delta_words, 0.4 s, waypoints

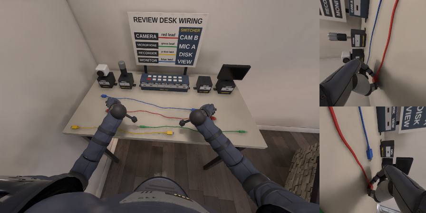R 298 565 362, 70 71 -5, 8 0 100, 6, tips 15 32 124, 15 60 126, 6 44 69, -10 40 61, -21 40 55. L -301 566 413, -70 71 6, -9 0 -100, 5, tips 15 -33 124, 15 -62 125, 6 -44 71, -10 -40 63, -21 -39 57. Camera 1428, 0 79 62, 100 0 0

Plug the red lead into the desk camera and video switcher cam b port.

R left 22 up 40 away 5 ccw 5 close 6t501514496i502486495m500500495r500500497l500501497 L left 9 up 41 away 3 cw 5 close 5t501490497i502510496m500500496r500499496l500500497
